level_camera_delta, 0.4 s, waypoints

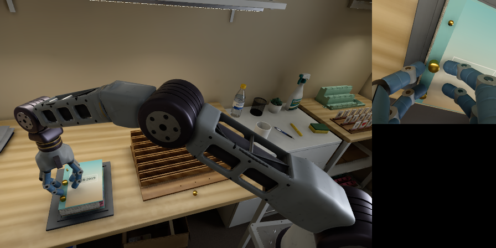R -327 583 430, 9 99 -10, 77 0 64, 24, tips 18 -19 147, 18 21 147, -18 19 147, -18 -19 147. Base. Camera 1458, 6 58 81, 100 -10 0

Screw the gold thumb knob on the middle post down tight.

R506500514499395500499t500500501i500498500m500500500r500500500 B500500500
